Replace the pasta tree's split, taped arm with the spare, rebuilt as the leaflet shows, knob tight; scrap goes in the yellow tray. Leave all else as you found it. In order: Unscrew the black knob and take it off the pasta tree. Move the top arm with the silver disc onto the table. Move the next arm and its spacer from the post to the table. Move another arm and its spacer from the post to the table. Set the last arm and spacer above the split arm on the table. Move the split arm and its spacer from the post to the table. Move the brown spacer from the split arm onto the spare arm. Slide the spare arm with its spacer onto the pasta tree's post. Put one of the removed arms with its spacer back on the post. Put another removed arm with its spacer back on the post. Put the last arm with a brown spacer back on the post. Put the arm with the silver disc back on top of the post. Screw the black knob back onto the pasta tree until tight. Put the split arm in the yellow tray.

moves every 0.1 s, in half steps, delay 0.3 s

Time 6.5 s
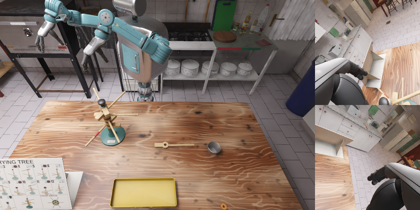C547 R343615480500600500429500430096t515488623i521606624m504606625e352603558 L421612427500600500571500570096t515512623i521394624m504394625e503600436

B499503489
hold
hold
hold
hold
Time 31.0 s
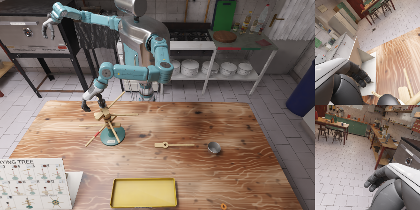C547 R300632546482590460409500541056t515511624i521582625m504583625e353621618 L417657399500600500585500552049t508482624i521419625m504419625e508622426

R499500501 L490500527500506500500t510501500
L484500524500504500500t510496501
L479500518500504500500t509493501e484490499
L473500513500506500500t507490501
L473500504501506501500t504487500
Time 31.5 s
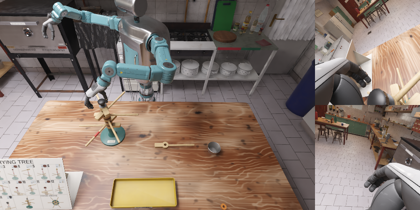C547 R300632546482590460409500541056t515511624i521582625m504583625e353621618 L418658405500600500588500547064t512497624i521419625m504419625e510623426

L475500497501506501500t500485500
L479500487500506500500t497485500
L484500482500506500500t495487500
L492502477499506499500t493491500
L499502476499506499500t491495500
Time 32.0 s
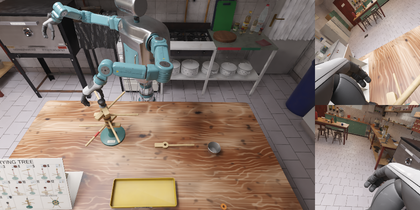C547 R300632547482590460409500541056t515511624i521582625m504583625e353621618 L412657408500600500591500541060t524494624i521419625m504419625e506622426

L506504477500506500500t490500500
L513504479500506500500t488504500
L518504482500506500500t489507500
L524504487501506499500t490511500
L525504497501506499500t494513500
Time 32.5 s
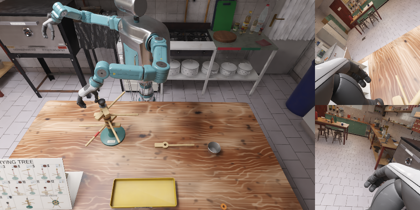C547 R300632547482590460409500541056t515511624i521582625m504583625e353621618 L410657403500600500593500536043t521477624i521419625m504419625e502622426

L525504506500506500500t498514500
L523502514500508500500t502514501
L518500518500506500500t505511501
L511500523501506499500t507508501
L506502525501506499500t509503501
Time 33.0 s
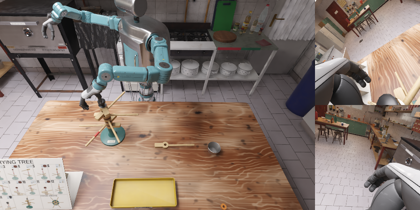C547 R300632546482590460409500541056t515511624i521582625m504583625e353621618 L415657401500600500595500531050t507484623i521419625m504419625e506622426

L499500527500506500500t509499501
L490500527500506500500t509496501
L483500523500506500500t508493500
L477500517500506500500t507490500
L475500511500506500500t505487500
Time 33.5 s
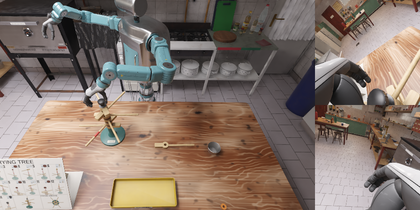C547 R300632546482590460409500541056t515511624i521582625m504583625e353621618 L418657406500600500597500525063t511497624i521419625m504419625e510623426

L472500503500506500500t501485500
L475500494500506500500t497485500
L480502486500506500500t495486500
L482502479500506500500t493489500
L479502473500506500500t491494500
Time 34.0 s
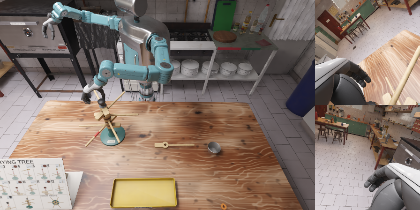C547 R300632547482590460409500541056t515511624i521582625m504583625e353621618 L413657410500600500598500519061t523495624i521419625m504419625e506623426

L486502494500506500500t489499500
L497502537500508500500t491503500
L524500552500508500500t498507500e531494500
L555498535500506500500t501507500
L569498499500506500500
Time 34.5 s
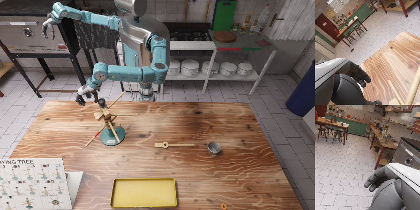C547 R300632546482590460409500541056t515511624i521582625m504583625e353621618 L408657408500600500599500513046t515480624i521419625m504419625e501623426

L565502463500506500500t501503500
L544502456501506499500
L520500475
hold
hold
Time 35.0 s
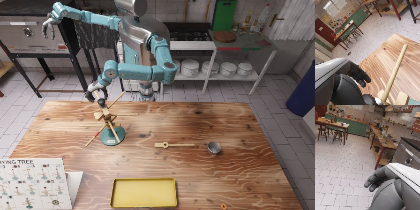C547 R300632547482590460409500541056t515511624i521582625m504583625e353621618 L420657411500600500600500507053t515487624i521419625m504419625e513623427

hold
L486500497
L470500496500502500500
L466500506500504500500
L470500516500504500500
